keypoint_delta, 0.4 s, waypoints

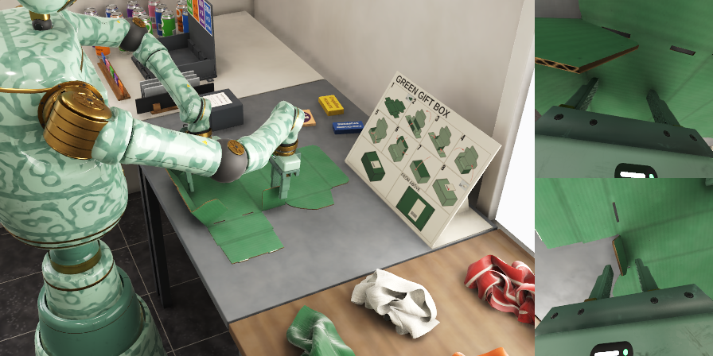R 25 1021 1362, -8 100 -2, -41 -1 91, 40. L -172 1066 1452, 12 96 -25, 91 0 41, 86. Base. Camera 1903, 0 59 81, 100 1 0

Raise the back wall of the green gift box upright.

R502514500500500500500500500 L501514499498500501498499502 B500499500
